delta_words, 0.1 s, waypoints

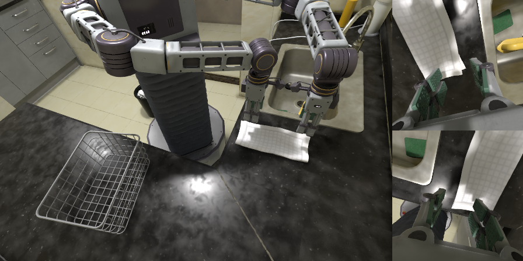R 135 575 516, -1 100 -1, -41 -2 -91, 59. L 300 574 436, -1 100 -2, 41 2 91, 60. Camera 1408, -11 78 61, 99 14 0

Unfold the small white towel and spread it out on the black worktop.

R down 11 near 2 tipaway 0 close 15 L down 11 away 1 ccw 1 close 16
